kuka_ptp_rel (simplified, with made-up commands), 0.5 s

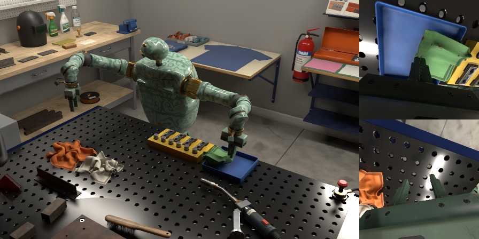R joints 133 33 -106 77 -107 115 -119, 611 -221 129, 0 0 -100, -84 -54 0, 50. L joints 150 87 -119 69 140 -131 33, 424 653 69, 1 -8 -100, 4 -100 8, 3. Torso joints 169. Base. Camera 1751 1324 1026, -71 -52 -47, -59 80 1

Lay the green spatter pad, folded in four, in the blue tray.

L: PTP_REL {A1 -7.98, A2 -5.69, A3 -1.97, A4 -18.35, A5 6.33, A6 5.70, A7 -16.50}
L: GRIP(0.0)
